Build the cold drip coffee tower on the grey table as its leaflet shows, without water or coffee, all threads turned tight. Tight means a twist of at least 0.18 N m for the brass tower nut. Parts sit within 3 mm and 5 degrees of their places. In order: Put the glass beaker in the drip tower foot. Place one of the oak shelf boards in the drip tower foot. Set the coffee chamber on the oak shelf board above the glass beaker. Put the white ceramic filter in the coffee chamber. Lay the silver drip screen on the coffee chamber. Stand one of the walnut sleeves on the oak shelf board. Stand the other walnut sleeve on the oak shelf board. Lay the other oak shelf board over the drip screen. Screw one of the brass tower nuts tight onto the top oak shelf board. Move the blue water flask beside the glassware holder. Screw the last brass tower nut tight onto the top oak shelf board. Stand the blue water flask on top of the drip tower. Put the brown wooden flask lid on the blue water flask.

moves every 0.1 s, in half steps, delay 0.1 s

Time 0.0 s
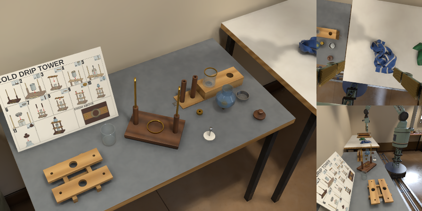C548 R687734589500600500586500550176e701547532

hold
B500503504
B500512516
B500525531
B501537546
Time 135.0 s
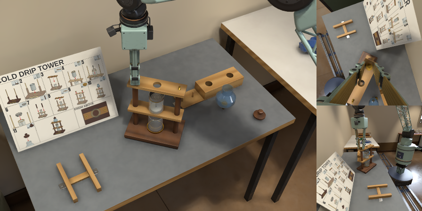C548 R485744509500600500487500599035e579615455

R500500500500418500500
R500500500500418500500
R500502500500418500500
R500500500500418500500
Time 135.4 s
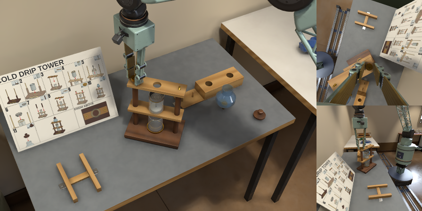C548 R485744509500600500431500573035e579615455

R500500500500424500500
R500500500500454500500
R500500500500484500500
hold
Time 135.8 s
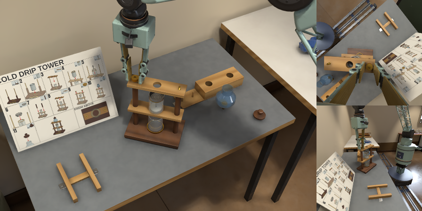C548 R485744509500600500405500530035e579615455

R500500500500500500485
hold
hold
R500500500500502500500
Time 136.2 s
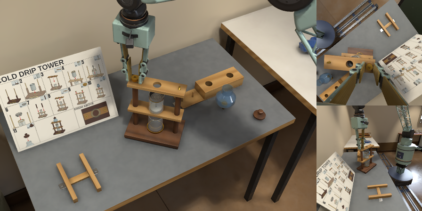C548 R485744509500600500404500528029e579615455

hold
hold
R500500500500500500492
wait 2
R500500500500534500500
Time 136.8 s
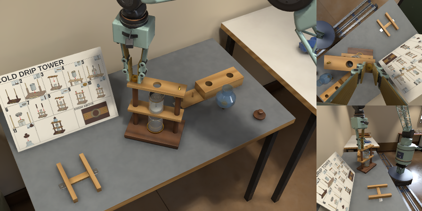C548 R485744509500600500404500529027e579615455

R500500500500568500500
R500500500500582500500
R500500500500582500500
R500500500500582500500
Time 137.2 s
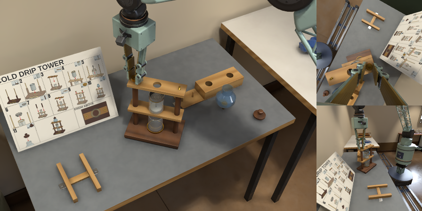C548 R485744509500600500429500571027e579615455

R500500500500582500500
R500500500500582500500
R500500500500580500500
R500500500500582500500
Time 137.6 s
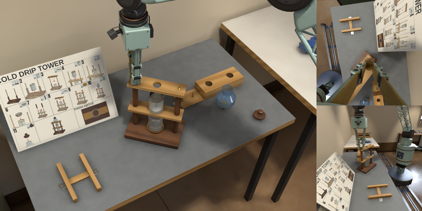C548 R485744509500600500483500599027e579615455

R500500500500582500500
R500500500500582500500
R500500500500582500500
R500500500500582500500
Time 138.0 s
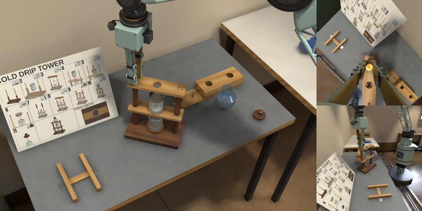C548 R485745509500600500544500590027e579615455

R500500500500582500500
R500500500500582500500
R500500500500582500500
R500500500500580500500
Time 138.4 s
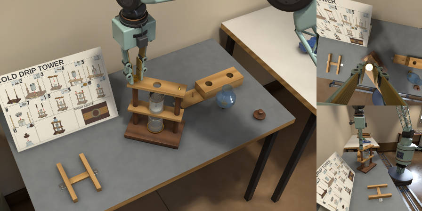C548 R485745509500600500588500548027e579615455

R500500500500582500500
R500500500500582500500
R500500500500582500500
R500500500500582500500
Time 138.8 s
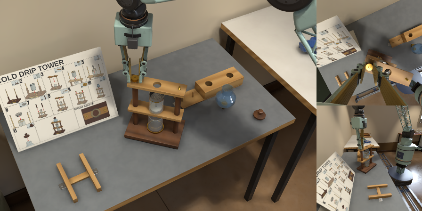C548 R485745509500600500599500488027e579615455

R500500500500582500500
R500500500500582500500
R500500500500582500500
R500500500500582500500
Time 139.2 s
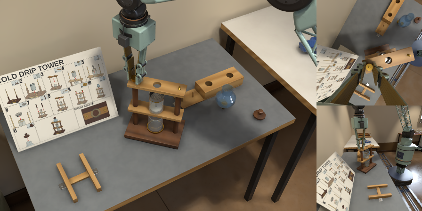C548 R485745509500600500574500432027e579615455

R500500500500576500500
R500498500500548500500
R500498500500518500500
hold
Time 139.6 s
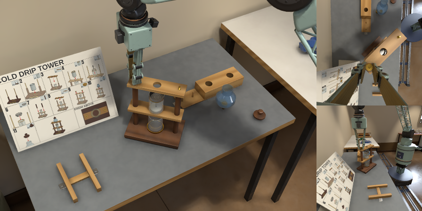C548 R485745509500600500538500407025e579615455

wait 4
R500496500
hold
hold
R500496500500532500500
R500496500500566500500
R500496500500558500500
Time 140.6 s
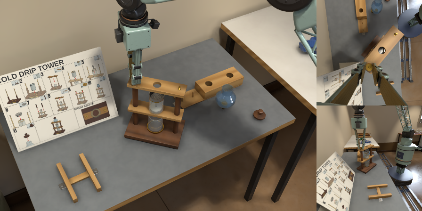C548 R485745509500600500522500402025e579615455

R500496500500526500500
hold
hold
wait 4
R502496499500536500500
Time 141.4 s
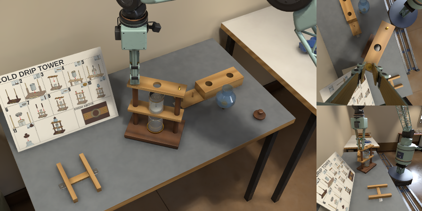C548 R485745509500600500504500400025e579615455

R502496499500568500500
R500496500500556500500
R500496500500524500500
hold
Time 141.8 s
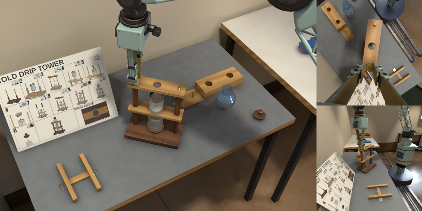C548 R485745509500600500473500404027e579615455

hold
R500496500500500500513
hold
hold
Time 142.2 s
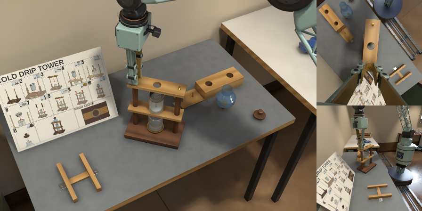C548 R485745509500600500470500404027e579615455

hold
hold
hold
R500496500
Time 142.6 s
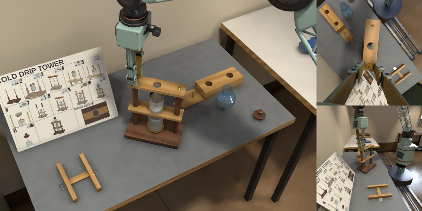C548 R485744509500600500470500404040e580614455

R500484500
R504468502500500500528
R514452503500496500500
R529452508500488500500
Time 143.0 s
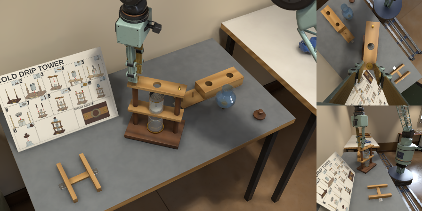C548 R485739509500600500471500404040e581613454

R549470514500478500500
R565496520500470500500
R575512521499466498500
R579516520499464498500
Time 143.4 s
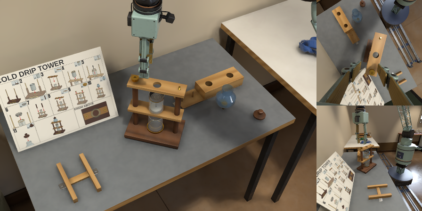C548 R497735513499600500489500401068e589607454

R580518525501464497500
R582516524501464497500
R582518524501464497500
R582518524501462497500
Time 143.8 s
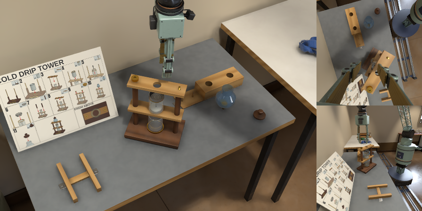C548 R514739518499600500516500401068e599602455

R581518522501462497500
R581516522501464497500
R581516522501464497500
R580518525501464497500
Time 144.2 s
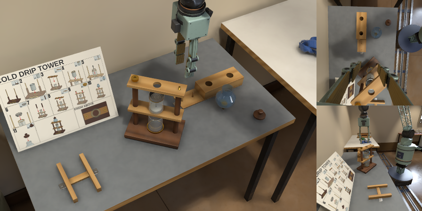C548 R532743523499600500543501410068e608597457

R582518524501464497500
R581518522501464497500
R581518522501464497500
R582518524501464497500
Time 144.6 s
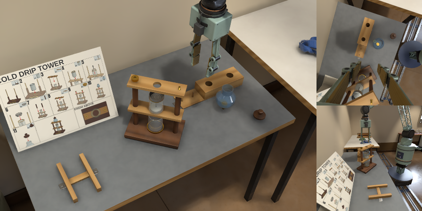C548 R549747528499600500566501425068e617594459

R582524524501464497500
R580534525501464497500
R577548524501464497500
R570564520501468497500
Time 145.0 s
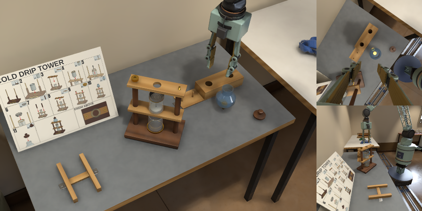C548 R567753533498600500584501446068e624593462

R555576515502476496500
R537578510502484496500
R519570504502492496500
R508554502501496497500
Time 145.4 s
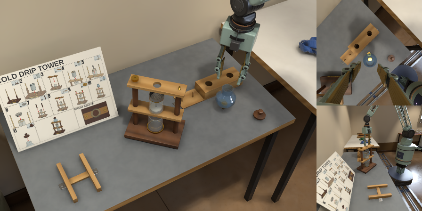C548 R577769536499600499592501461068e625596471

R501534502
R501520502
hold
hold
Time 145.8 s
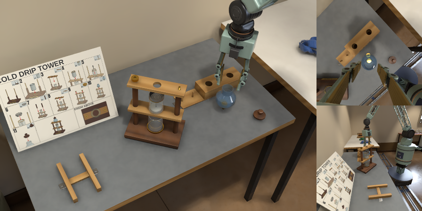C548 R578776536500600500593500462068e622600476

hold
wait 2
R499502498
R499504498
hold
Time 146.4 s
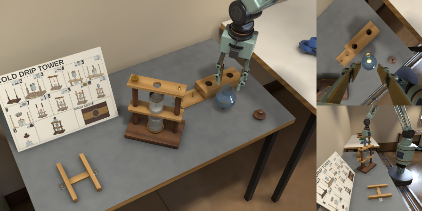C548 R578776536500600500593500462068e621600476

hold
hold
R500502500500496500500
R500504500500492500500
R498508501500484500500
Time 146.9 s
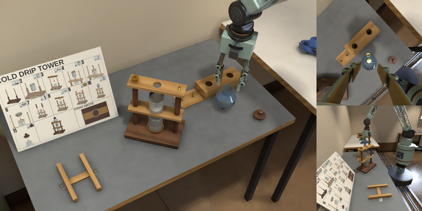C548 R578777536500600500593500463068e621600476

R500512500500478500500
R501516502500474500500
R501518502500476500500
R500522500500482500500
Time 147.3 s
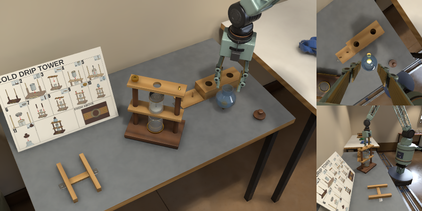C548 R578779536500600500597500478068e620602477

R500524500501488502500
R500522500
R500518500
hold
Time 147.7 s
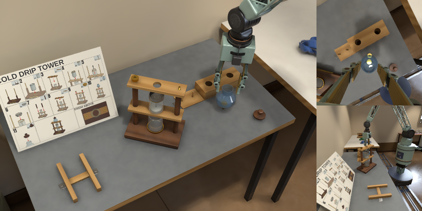C548 R578784536500600500599500487068e619604480

hold
hold
R498502501500500500460
R500502500500500500460
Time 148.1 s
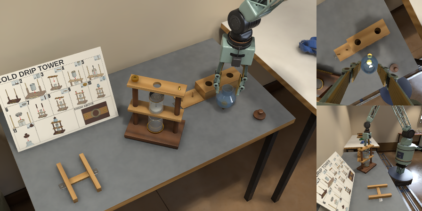C548 R578785536500600500599501487068e618604480

R500502500500500500460
R500500500500500500460
R500500500500500500460
R500500500500500500490
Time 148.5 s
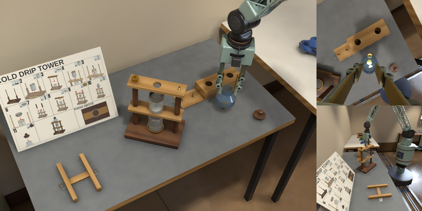C548 R578785536500600500599500487047e618605481

R500500500500500500490
R500500500500500500490
hold
hold
hold
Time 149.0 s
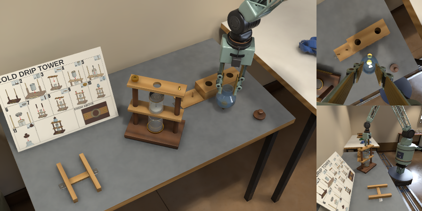C548 R578785536500600500599500487047e618605480

hold
R500490500
R499476503
R502454511500496500500
R506440525500490500500
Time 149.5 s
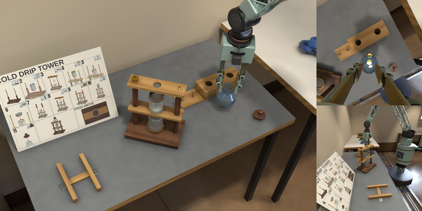C548 R578782537500600500599500488047e619604479

R514440548500482500500
R517454572500474500500
R522464586499468498500
R524468589502468499500
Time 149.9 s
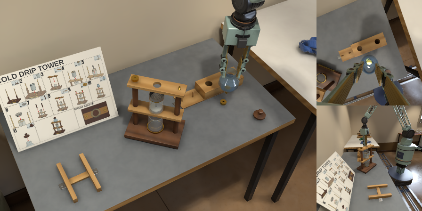C548 R581770549500600499600501504047e625601479

R523470592504468500500
R523474588504468500500
R519482578504470500500
R516496566504476500500
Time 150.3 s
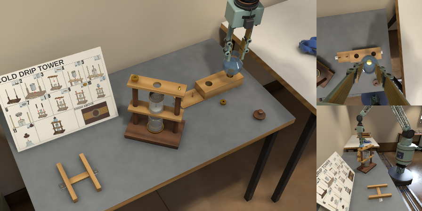C548 R586764568500600498596500528047e628605487

R512514545504484500500
R507530526503490501500
R503532512
R500520504
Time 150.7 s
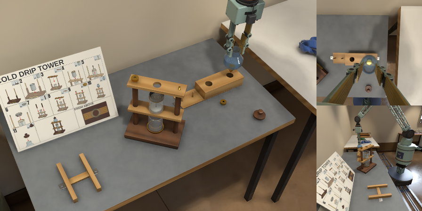C548 R588768577500600499592501539047e629609494

R499508498502500499500
hold
hold
R500498500
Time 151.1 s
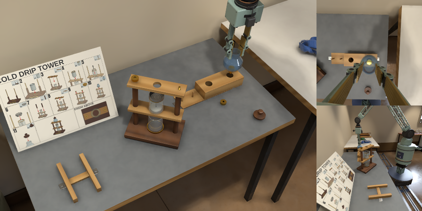C548 R588770577500600500592500539047e628610495

hold
R501502502
R501506502
R500510500
R500510500
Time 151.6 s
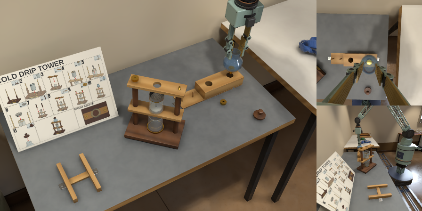C548 R588771577500600500592500539047e628611495

R500510500
R500510500
R498510501
R498510501
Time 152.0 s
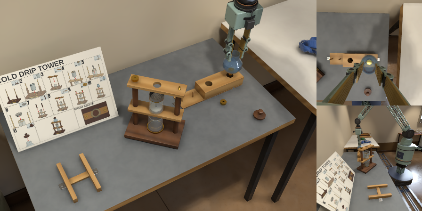C548 R588774577500600500592500539047e628612497

R500510500
R500508500
R500508500
R502510499
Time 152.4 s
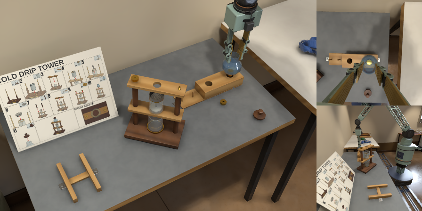C548 R588776577500600500592500539047e627613498

R502512499
R500510500
R500510500
R499510498
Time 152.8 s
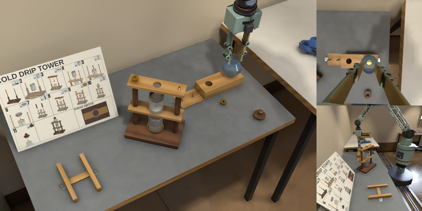C548 R588778577500600500592500539047e627614499

R499510498
R500510500
R500508500
R500508500
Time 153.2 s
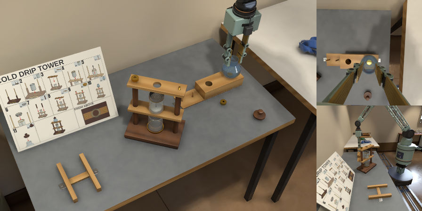C548 R588781577500600500592500539047e626615500

hold
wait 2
R500500500500500500514
hold
hold
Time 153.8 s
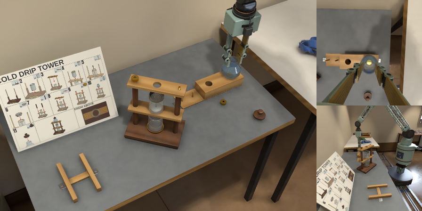C548 R588782577500600500592500539047e626616500

hold
hold
hold
R500494500
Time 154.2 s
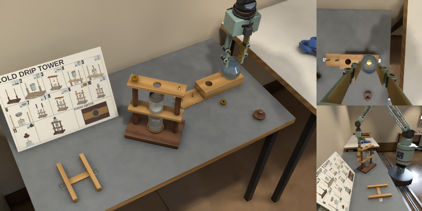C548 R588782577500600500592500539061e626616500

R500484500
R501464497
R498444494500498500500
R494440480500494500484
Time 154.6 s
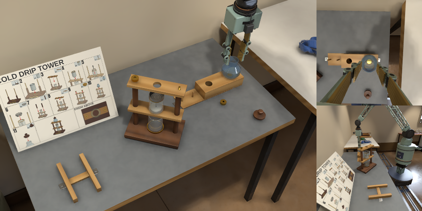C548 R588776576500600500592500539061e627614498

R489456460500486500500
R481482436499478498500
R474508419499472498500
R472532411499470498500
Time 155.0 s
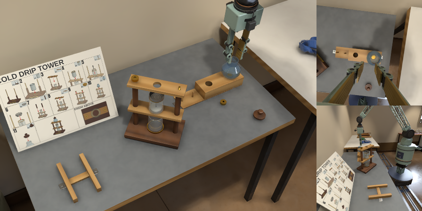C548 R585769566500600501587500550045e628607489

R475548416498470501500
R480566427498474501500
R485580443497480499500
R489588460497486499500
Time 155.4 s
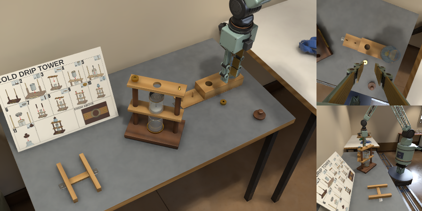C548 R580781549500600502574499567045e622605484

R492588477497492502500
R495578489
R500564496
R501544497
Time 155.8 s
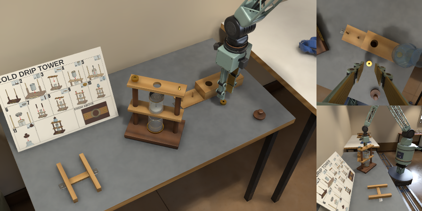C548 R578799544500600500571500571045e614614491

R500530500500500500500
R500514500
R500506500
hold
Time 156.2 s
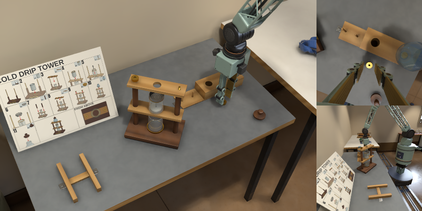C548 R578805544500600500571500571045e612618495

hold
R500506500
R500514500
R501524502
R499526503
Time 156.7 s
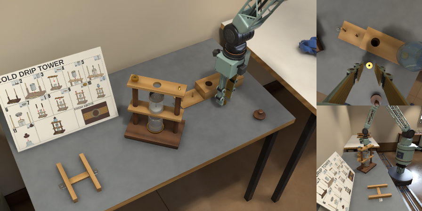C548 R578806544500600500571500571045e611619496

R498522501
R500514500
R502506499
R500502500
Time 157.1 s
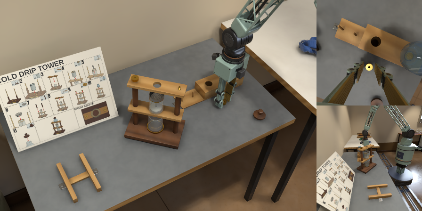C548 R578811544500600500571500571045e609622498

hold
R500500500500500500460
R500500500500500500460
R500500500500500500460
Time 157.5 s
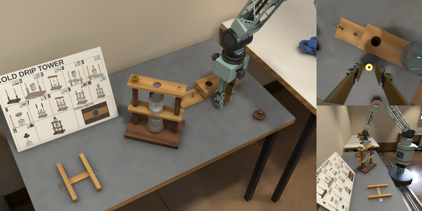C548 R578811544500600500571500571045e609622498

R500500500500500500460
hold
hold
hold
